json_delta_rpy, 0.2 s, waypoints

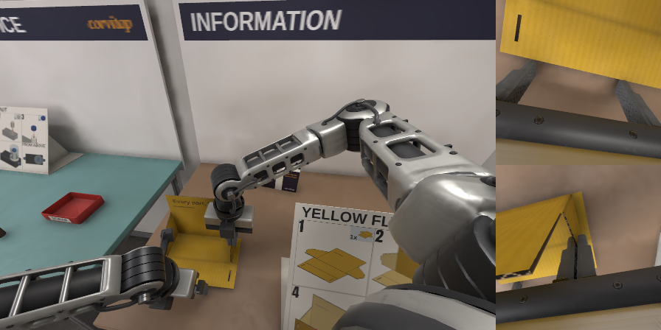R 379 -178 71, 3 -2 -100, -65 -76 -1, 1. L 370 -27 15, 22 -17 -96, -63 -78 -1, 106. Base. Camera 111 -49 517, 69 -46 -56, -56 -83 0

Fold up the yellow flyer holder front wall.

{"right": {"position": {"x": -1.2, "y": -0.4, "z": -11.0}, "rotation": {"roll": -0.2, "pitch": 0.6, "yaw": 0.7}, "grip": 0.00}, "left": {"position": {"x": 4.1, "y": -2.8, "z": 15.0}, "rotation": {"roll": -5.0, "pitch": -5.6, "yaw": 0.7}}}
